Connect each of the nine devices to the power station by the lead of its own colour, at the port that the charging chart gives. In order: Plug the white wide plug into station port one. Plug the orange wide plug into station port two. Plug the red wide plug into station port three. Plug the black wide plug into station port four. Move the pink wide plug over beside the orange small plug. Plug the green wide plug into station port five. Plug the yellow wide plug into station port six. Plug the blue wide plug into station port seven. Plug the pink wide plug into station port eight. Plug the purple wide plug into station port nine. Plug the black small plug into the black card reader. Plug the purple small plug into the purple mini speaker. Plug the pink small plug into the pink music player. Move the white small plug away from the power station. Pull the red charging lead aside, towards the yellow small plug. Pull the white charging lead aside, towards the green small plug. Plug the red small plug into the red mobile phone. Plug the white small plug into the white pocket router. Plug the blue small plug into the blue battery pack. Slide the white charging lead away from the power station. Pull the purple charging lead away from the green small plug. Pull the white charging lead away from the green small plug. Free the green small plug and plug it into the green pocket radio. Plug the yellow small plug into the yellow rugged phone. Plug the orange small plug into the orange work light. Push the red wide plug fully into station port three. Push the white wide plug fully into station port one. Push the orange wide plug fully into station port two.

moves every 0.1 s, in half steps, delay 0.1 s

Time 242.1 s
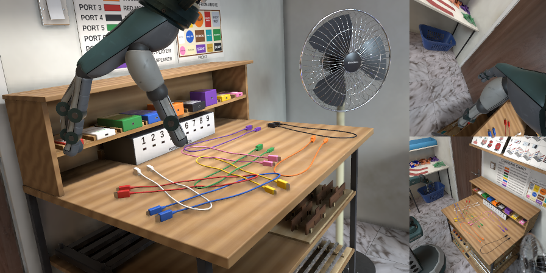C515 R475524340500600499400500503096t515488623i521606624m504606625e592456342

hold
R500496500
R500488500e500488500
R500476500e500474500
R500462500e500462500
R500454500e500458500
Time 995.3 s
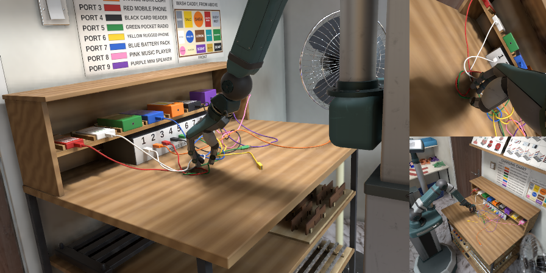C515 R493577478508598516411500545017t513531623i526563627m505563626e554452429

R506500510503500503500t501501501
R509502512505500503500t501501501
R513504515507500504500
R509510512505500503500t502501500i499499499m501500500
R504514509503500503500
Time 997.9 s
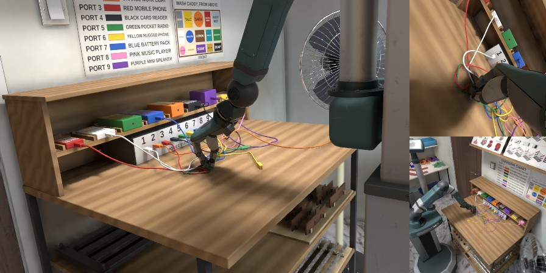C515 R495580482505598521411495545000t515539625i524549625m507549626e554454431

hold
hold
R499500494
R501498488500498500500
R499496479
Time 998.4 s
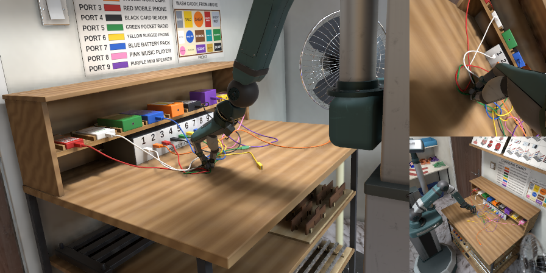C515 R495580481505598521411495544000t514540625i524547624m506549626e554454431

R498494475500496500500t502514495i498496498m500492496
R498492473500496500500t501510496i499498499m500494497
R498490475500496500500t501509498i499499500m499495498
R499492477500496500500
R498494483t501509497
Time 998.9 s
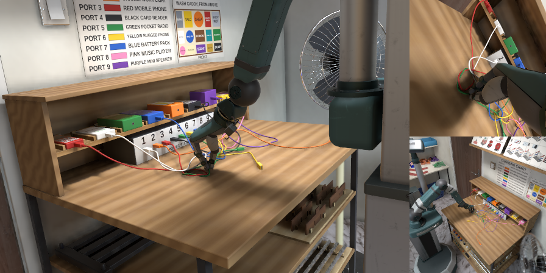C515 R494579475504598521409495541000t515539625i524547625m506549626e554451428

R498496491
Rm500495497
R500500498
hold
hold
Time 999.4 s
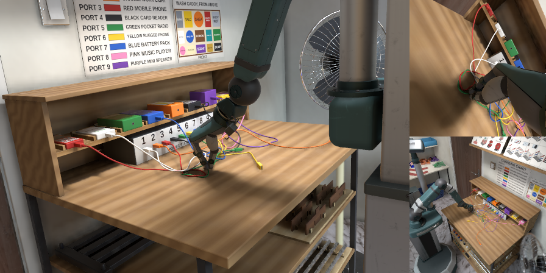C515 R494578473504598521409495541000t515540625i523547625m507549626e554450427

R499498494500498500500
R499496485
R499496477500496500500
R499494471500496500500
R497496470500494500500
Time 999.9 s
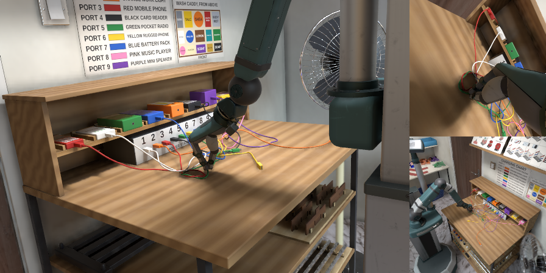C515 R494577470503598521408495539000t515540625i523547625m507549626e553449426

R496496474
R493498476500496500500
R491498477500496500500
R489498477500494500500
R490498479
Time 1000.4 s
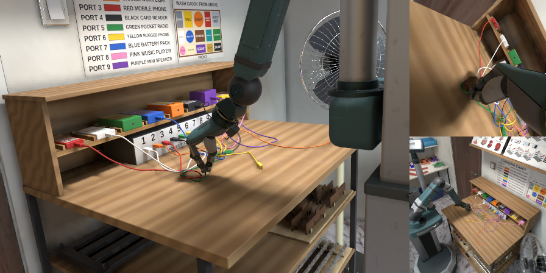C515 R492577464502598521407495535000t515540625i523547625m507549626e553448423

R492500482500496500500
R493500486
hold
hold
R500500498
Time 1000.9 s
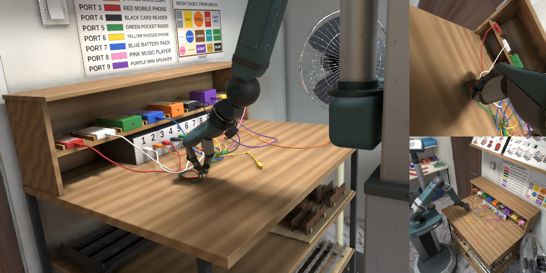C515 R491577461502598521406495533000t515540625i523547625m507549626e552447421

hold
hold
R496500493500498500500
R491502486500496500500
R490502481500496500500
R490502481500496500500
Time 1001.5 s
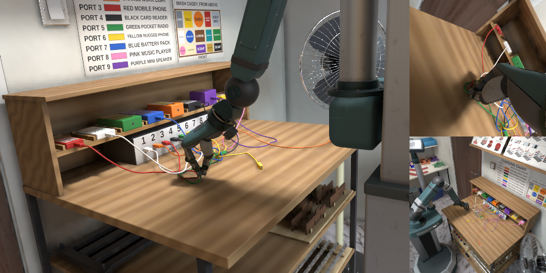C515 R490577459502598521405495531000t515540625i523547625m507549626e551448421

R490502481500496500500
R490502481500496500500
R493500488
hold
hold
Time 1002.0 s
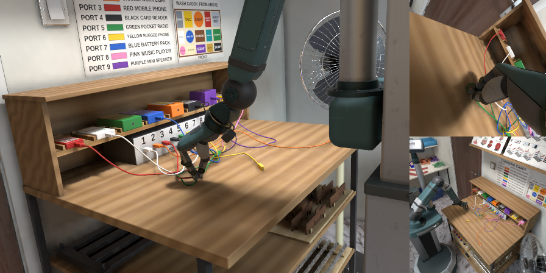C515 R487577455501598521404495528000t515540625i523547625m507549626e550448419

hold
hold
hold
hold
hold
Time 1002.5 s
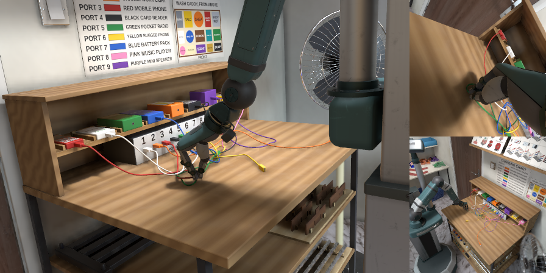C515 R487577455501598521404495528000t515540625i523547625m507549626e550448419

hold
hold
hold
hold
hold
R502502500
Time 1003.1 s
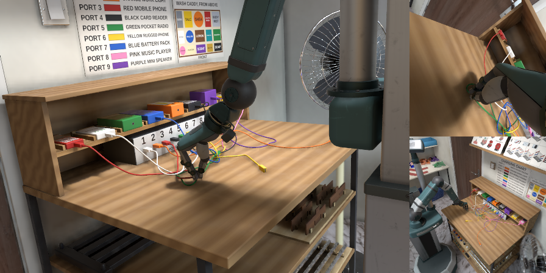C515 R487577455501598521404495528000t515540625i523547625m507549626e550448419

R507510504
R510516509500502500500
R509512506t500504498i500502500m500499498
R503506503t500497499i501509502m500507499
R502502500t500492500i501514501m500513500
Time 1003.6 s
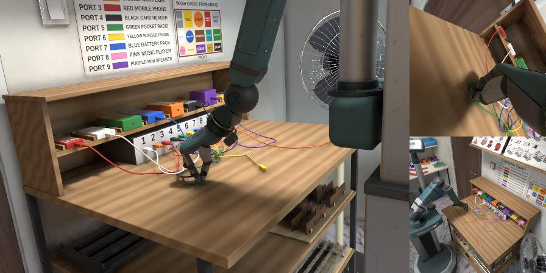C515 R489580456501598521405495529000t515540624i523547625m507549626e549449420

Rt500491500m499513500
Ri500510498
Rt500497500i500510499m500503500
Ri500504500
R500496500i500501501
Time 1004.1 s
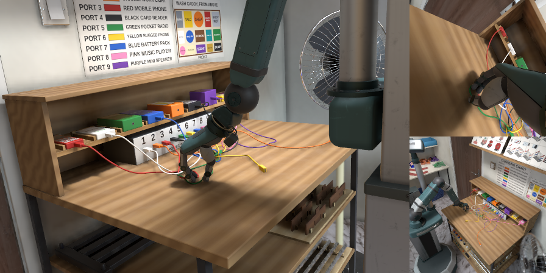C515 R489580456501598521405495529017t515531624i524563625m506563626e549450420

R502486500
R506472499500502500500
R511462505496506501500
R516460510491512502500
R522468520487520503500
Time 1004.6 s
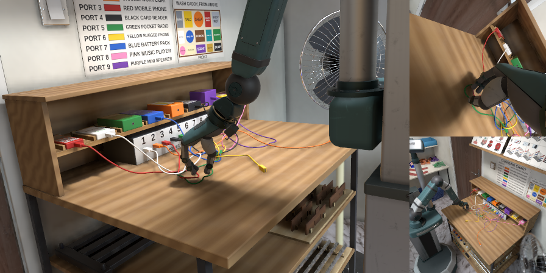C515 R490574457501598520406495532017t515531624i524562625m507563626e552446419

R527478525483528504500
R528486529481530504500
R528486531481532504500
R529488534479536503500
R529490535475540502500
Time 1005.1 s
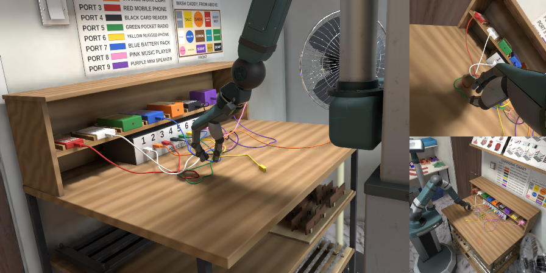C515 R498569463501600501419500559016t515531624i524562625m507563626e559440421

R528494539471546501500
R525498541467552501500
R525502543465556500500
R525502543466556498500
R527502543468556497500
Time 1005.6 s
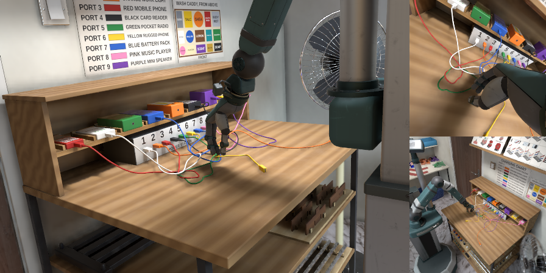C515 R504568472494596473454522586016t515531624i524562625m507563626e562442427

R527500541470558497500
R527500541470558497500
R528502539472560496500
R528502539473560494500
R528502537475558492500
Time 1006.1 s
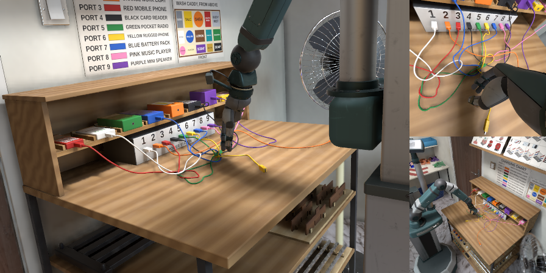C515 R510568482477587455504547588016t515531624i524562625m507563626e564446434

R528502537475558492500
R526502537478558491500
R522500530481548492500
R516500520487534493500
R508500510495518497500
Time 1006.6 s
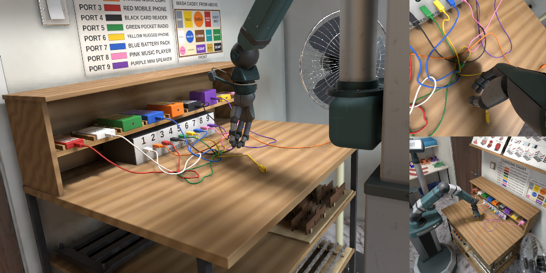C515 R515568490463581454544559567016t515531624i524562625m507563626e565451439

hold
R500500500500500500500
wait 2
Rt500496501i500506501m499496497
Rt499483503i498521503m498485485
Rt500468501i497533501m499480466
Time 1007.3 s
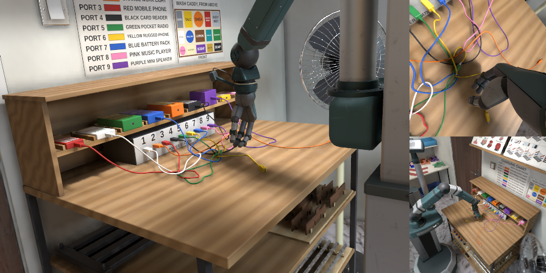C515 R515568490462580455546559566022t515526626i523569627m505557621e566451440

Rt500463498i493535498m500488459
Rt501472496i495524495m501496466
Ri495512497
Rm501500492
Ri498501500
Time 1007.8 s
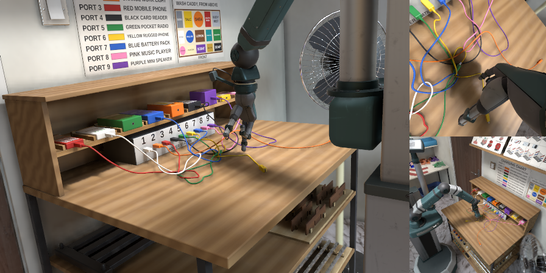C515 R515568490462580455546559566071t515489623i516606624m506544576e566451440

hold
R500498502502494500500t500514501i500485501
R500496510509480506500t500516501i500489501
R498494516517468508500t500515501i500488501
R498494518521464509500t500512500i500488500
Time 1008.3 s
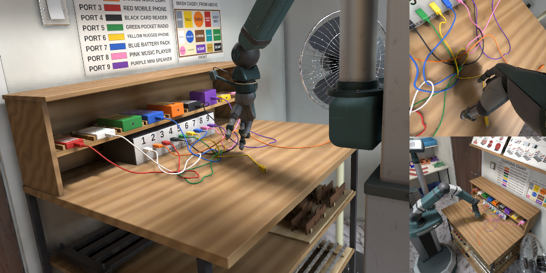C515 R515568492465582455536556575051t516503624i515593625m506544574e566450440

R497494520521464509500t500514500i500487500
R499494520521464507500t500513500i500489500
R497494520521464505500t500511500i500488500
R498494518524464504500t500509500i500488500
R498494516524464504500t500508500i500488500
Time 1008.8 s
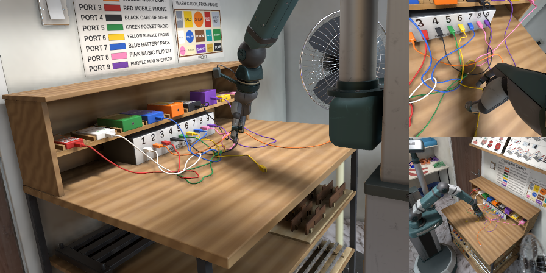C515 R515567497475589461505541591024t516520625i515574626m506544574e568448439

R498494516526464502500t500509500i500495500
R498494516527464500500t500503500i500495500
R496494518527464500500t500504500i500496500
R496494516527466498500t500501499i500497499
R498494516528466496500t500507498i500493498m500500498
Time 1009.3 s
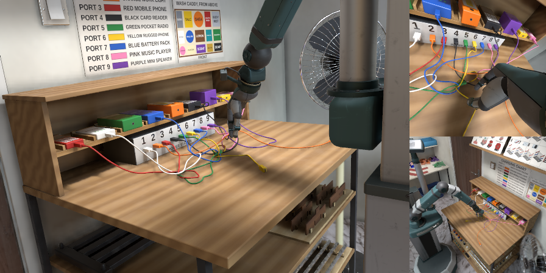C515 R514566502485596477474519595012t516527624i516565625m507544574e569447439

R498494516528466496500t500501500i500499500m499500500
R499494514530468495500t500505499i500495499m500500499
R497496512526474496500t500508498i501492498m500500497
R499498506515486497500t500499501i500502501m500500501
R500500502
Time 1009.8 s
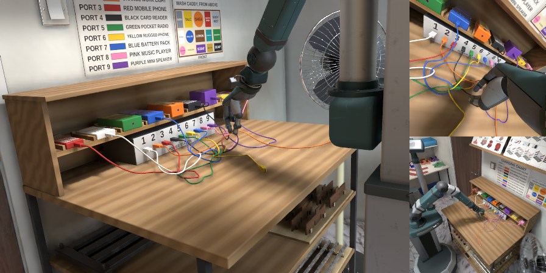C515 R514564506492600495452501588001t516534623i516558623m506544572e569446438

Rm500500502
R500498500500500500500i499502500m500500501
hold
hold
R496510501
R489520504
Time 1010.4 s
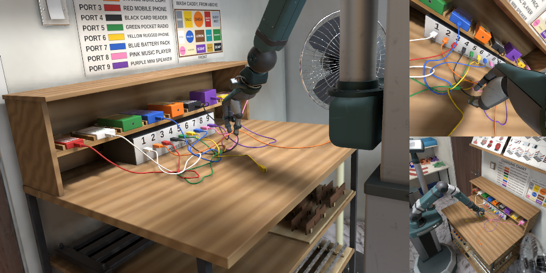C515 R514565507492600496451500587009t515529625i515564625m506544574e569447439

R484532507500498500500
R480538508
R476536507500498500500
R474530504500496500500
R473520500
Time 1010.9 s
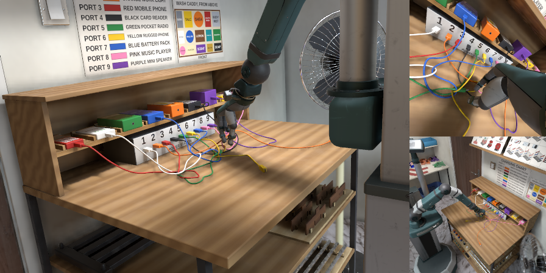C515 R508574508493600495449500586009t515529625i515564625m506544574e565455442

R476514496500496500500
R482514496
R488518497
R494516501
R498512500
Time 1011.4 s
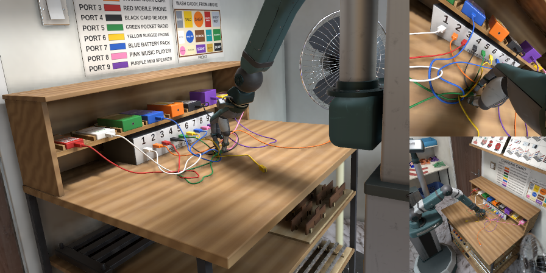C515 R504578508493600495448501585009t515529625i515564625m506544574e562459443

R500508498502500500500
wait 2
R500498500500500500500
hold
R499502498
R497506495t500507499i501496500
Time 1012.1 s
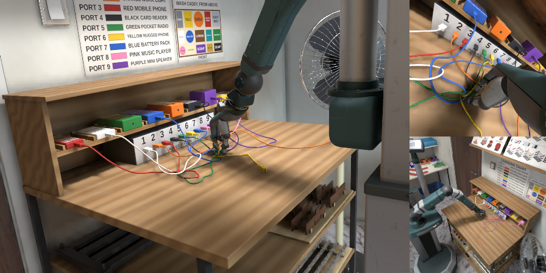C515 R504579508493600495447500585009t515529625i515564625m506544574e562460443

hold
Rt500506500
Rt500499500i500495500
Rt500501500i500498500
Rt501507498i501493498m500500498
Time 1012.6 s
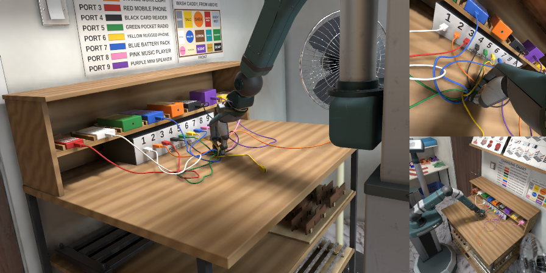C515 R504580507492600495447500585003t515534625i516559626m506544574e561460443

Rt501513496i502489496m500500497
Rt501514496i502488496
Rm500500497
Rm500500497
Ri502488496m500500497
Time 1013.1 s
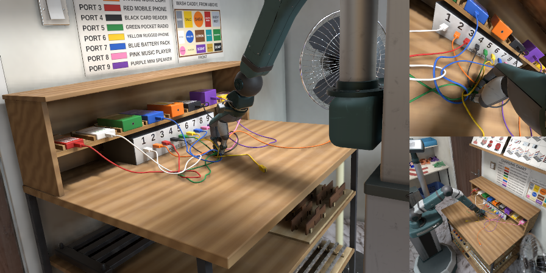C515 R504580507492600495447500585000t516537624i516557625m506544571e561460443

Rt501512496m500500497
hold
Rm500500497
hold
R500500502m500500497
